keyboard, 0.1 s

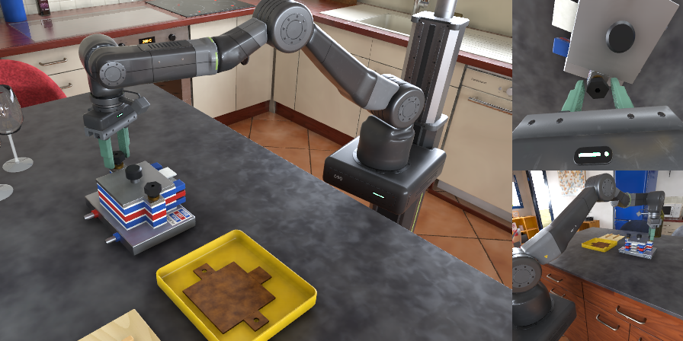R -287 508 846, 0 100 0, -39 0 -92, 42. Base. Camera 628, 2 53 85, 100 -4 0

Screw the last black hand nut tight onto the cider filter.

> x40
